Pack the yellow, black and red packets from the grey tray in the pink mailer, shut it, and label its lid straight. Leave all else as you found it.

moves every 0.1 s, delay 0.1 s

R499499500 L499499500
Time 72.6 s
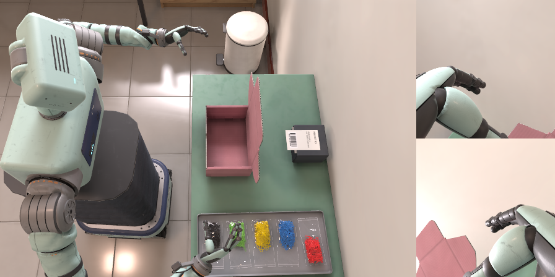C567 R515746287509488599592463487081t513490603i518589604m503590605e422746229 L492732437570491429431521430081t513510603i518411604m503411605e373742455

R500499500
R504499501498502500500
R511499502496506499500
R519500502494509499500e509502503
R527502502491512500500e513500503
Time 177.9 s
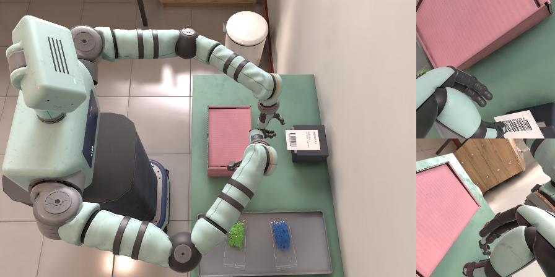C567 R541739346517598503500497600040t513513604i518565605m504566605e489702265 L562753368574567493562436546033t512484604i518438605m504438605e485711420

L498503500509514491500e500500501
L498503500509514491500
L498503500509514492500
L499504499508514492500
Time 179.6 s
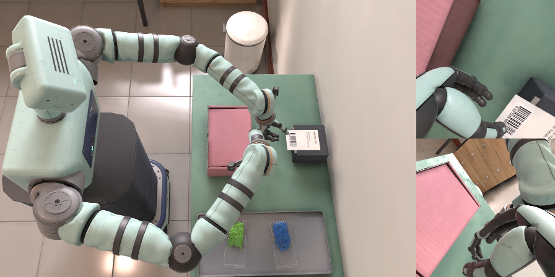C567 R541740346517598503500497600040t513513604i518565605m504566605e489702265 L567762366583551477553415501033t512484604i518438605m504438605e485715417

hold
hold
hold
L502503498t500496501i500505500m500505500
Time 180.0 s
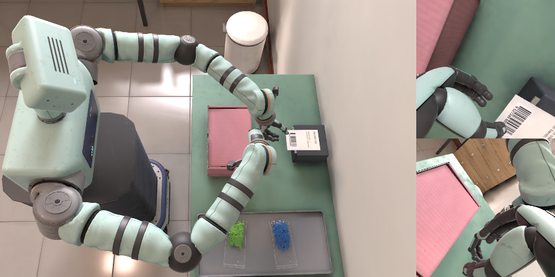C567 R541739346517598503500497600040t513513604i518565605m504566605e489702265 L567762366583551477553415502033t512484604i518438605m504438605e485715417

L505507496
L507507495i500505500m500505500
L508506496t500495500i500505500m500505500
L509504498t500494500i500505500m500505500
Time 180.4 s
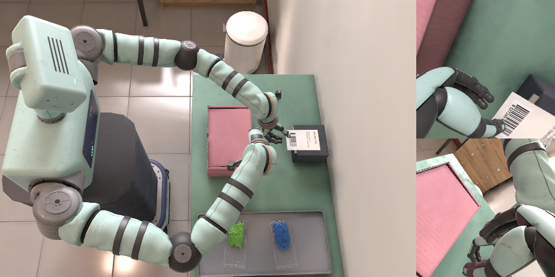C567 R541739346517598503500497600040t513513604i518565605m504566605e489702265 L571766364582552476553415502022t513479605i518444605m504445605e486716411

L510501500i500505500m500505500
L506499500t500495500i500505500m500505500
Lt500495500i500505500m500505500
L498498501t500494500i500505500m500505500
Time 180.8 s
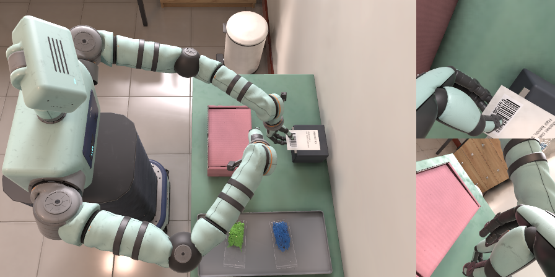C567 R541739346517598503500497600040t513513604i518565605m504566605e489702265 L574766364582551476553415502011t513473605i518449605m504450605e486715406

Lt500494500i500505500m500505500
Lt500494500i500505500m500505500
Lt500494500i500506500m500506500
Lt500494498i500504499m500502499
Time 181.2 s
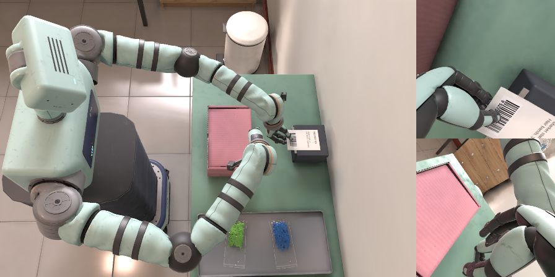C567 R541739346517598503500497600040t513513604i518565605m504566605e489702265 L574766364583551477553415501001t513468605i518455606m504455606e486715406

Lt502482492i499510495m500506496
Lt504472485i498517490m501508494
Lt505469482i499517489m501509494
L495496500t504470483i498517490m501510495
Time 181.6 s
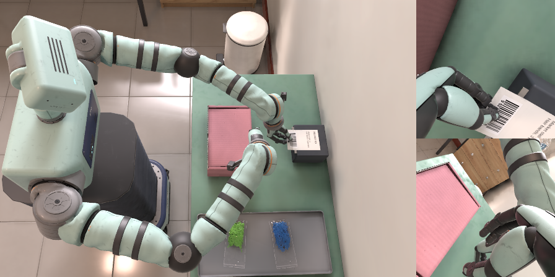C567 R541739346517598503500497600040t513513604i518565605m504566605e489702265 L574766364583551477553415502000t513464604i518458605m505455605e486715406

L493492501500501500500t504472484i498518490m499511494
L491485501
L492479501m499512494
L495477500
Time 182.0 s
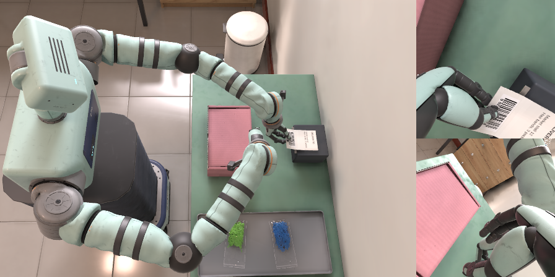C567 R541739346517598503500497600040t513513604i518565605m504566605e489702265 L572760364583551476553415501000t513464604i518457605m501457604e486714410

L497475500m503509496
L497473500500500498500
L496470500500500495500
L496467501500500492500m501510494
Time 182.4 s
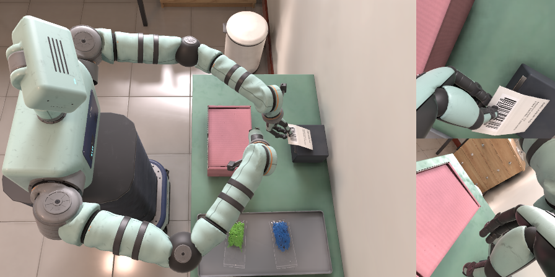C567 R541739346517598503500497600040t513513604i518565605m504566605e489702265 L571750364584548476550413501000t513464604i518457605m503457605e487710414

L496468500500500491500
L497480500
L498492500500500498500
hold
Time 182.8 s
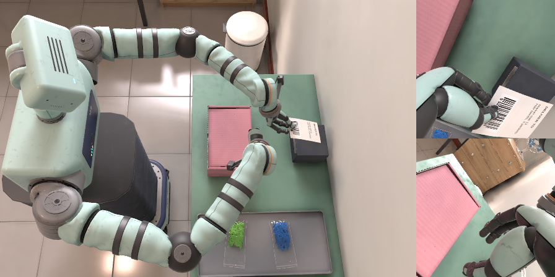C567 R541739346517598503500497600040t513513604i518565605m504566605e489702265 L571741364588541476542409501000t513464604i518457605m501457605e486707418

hold
hold
hold
L499498501
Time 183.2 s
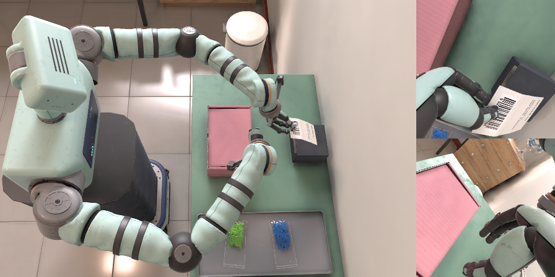C567 R541739346517598503500497600040t513513604i518565605m504566605e489702265 L571741364588541476542409501000t513464604i518457605m501457605e486707418

L499499502
hold
hold
L498498500
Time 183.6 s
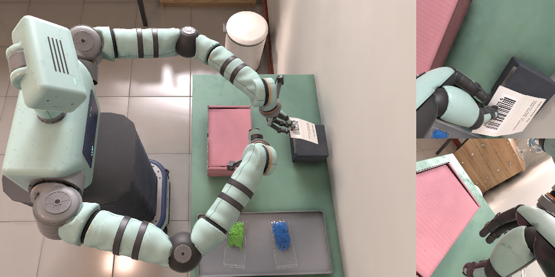C567 R541739346517598503500497600040t513513604i518565605m504566605e489702265 L571741364588541476542409501000t513464604i518457605m501457605e486707419

hold
L493493501t503473485i498519489m503510494
L483484502e499491512
L471481503501501501500
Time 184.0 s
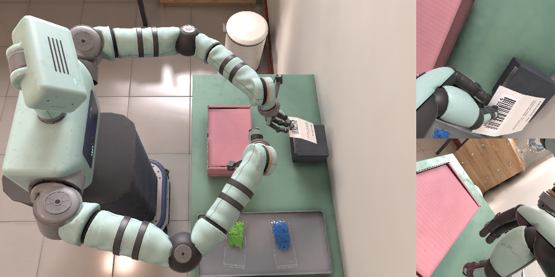C567 R541739346517598503500497600040t513513604i518565605m504566605e489702265 L567738365588541477542409501000t513464604i518457605m502457605e486705422

L460485504502501501500
L453491503502500501500
L451497501502500501500
L452502500
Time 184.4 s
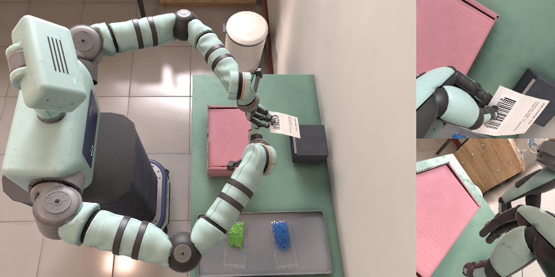C567 R541739346517598503500497600040t513513604i518565605m504566605e489702265 L548734366588542477542409498000t513464604i518457605m502457605e482702433

L452504499502500501500
L451505498
R500498499500500500500 L450507499502500501500t502470484m502507496
L453510500503501500500t505477486i498514492m501502499
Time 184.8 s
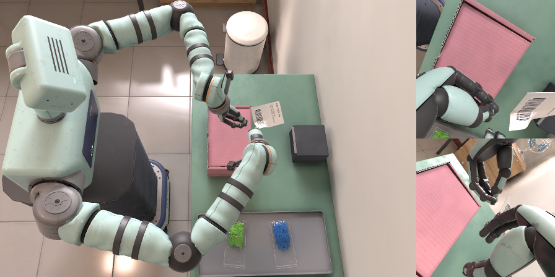C567 R541739346517598503499497600040t513513604i518565605m504566605e490702266 L527737365588542478542409496000t512458602i518461603m504463601e479701440

L457514500503502500500
L468519501503501501500m500504498
L485524501
L495521499
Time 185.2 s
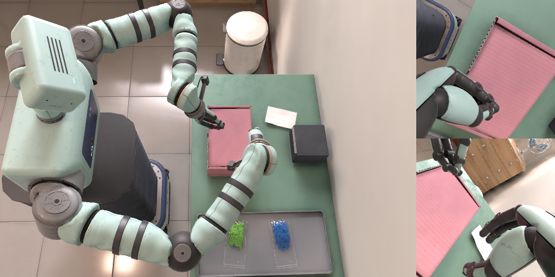C567 R541739346517598503499497600040t513513604i518565605m504566605e490702266 L514746365588543479542410492000t514458602i519460603m505462602e478704441

L498509499
Lt502484491i498511494m499502499
L498499500500501500500t500492495i499506498m498499501
Lt499500499i500500501m498497503
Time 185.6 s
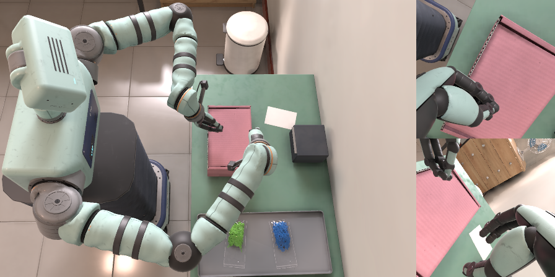C567 R541739346517599503500497600040t513513604i518565605m504566605e490702266 L514749365588543478542410492000t512458602i518460604m504462601e478706441

L499498500t499506500i501497502m499495504
L500494500499498500500t499508501i501495502m499493504
L501488500497494501500t499516502i501488503m499486504
L501487500494489502500t498525502i502480502m498477504
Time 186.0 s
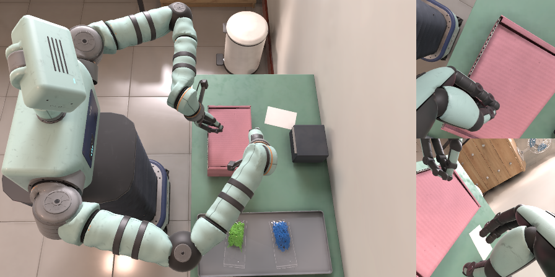C567 R541739346517599503500497600040t513513604i518565605m504566605e490702266 L514746365588543481543410495000t512465602i520454607m503456605e478704441

L502491500492486502500t499524501i500479500m499478501
L503494501492485502500t500516500i499487499m500485499
L503496501492484502500i498493498m501492499
L503497500491483503500t501503501
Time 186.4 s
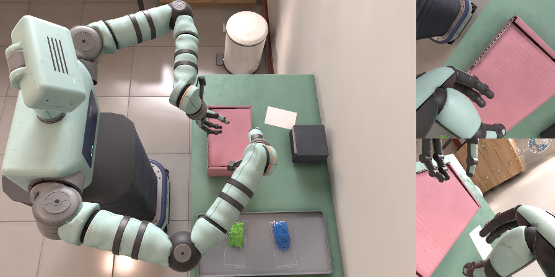C567 R541739346517599503500497600040t513513604i518565605m504566605e490702266 L516744366589545496545412517040t511487603i520435607m502435605e479703440

L503497500491484503500t501500501e501504498
L503496501492484502500
L503496501492484502500i499500500
L504497502491484502500m501500500
